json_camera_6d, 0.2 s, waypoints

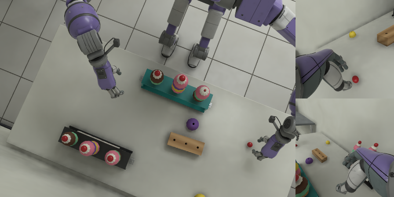R -109 -61 1230, 33 12 94, 4 99 -14, 59, tips 15 10 124, 24 84 125, 6 84 125, -10 40 66. L 489 212 1429, -16 7 98, 37 -92 13, 36, tips 15 -21 125, 24 -72 125, 6 -73 125, -10 -40 66. Base. Camera 2256, 0 -13 -99
{"right": {"position": [-0.109, -0.061, 1.230], "rotation": [0.943, -0.079, -0.324, 0.036, 0.990, -0.138], "gripper": 0.059, "thumb": [0.015, 0.010, 0.124], "index": [0.024, 0.084, 0.125], "middle": [0.006, 0.084, 0.125], "ring": [-0.010, 0.040, 0.066]}, "left": {"position": [0.489, 0.212, 1.429], "rotation": [-0.915, -0.384, -0.124, 0.369, -0.921, 0.126], "gripper": 0.036, "thumb": [0.015, -0.021, 0.125], "index": [0.024, -0.072, 0.125], "middle": [0.006, -0.073, 0.125], "ring": [-0.010, -0.040, 0.066]}, "base": [0.000, 0.000, 0.000]}

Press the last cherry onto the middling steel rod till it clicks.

{"right": {"position": [-0.131, -0.075, 1.232], "rotation": [0.938, -0.021, -0.346, -0.029, 0.990, -0.137], "gripper": 0.060, "thumb": [0.015, 0.010, 0.124], "index": [0.024, 0.084, 0.125], "middle": [0.006, 0.084, 0.125], "ring": [-0.010, 0.040, 0.066]}, "left": {"position": [0.489, 0.212, 1.430], "rotation": [-0.915, -0.384, -0.123, 0.369, -0.921, 0.124], "gripper": 0.037, "thumb": [0.015, -0.021, 0.124], "index": [0.024, -0.073, 0.125], "middle": [0.006, -0.073, 0.126], "ring": [-0.010, -0.041, 0.066]}, "base": [0.000, 0.000, 0.000]}
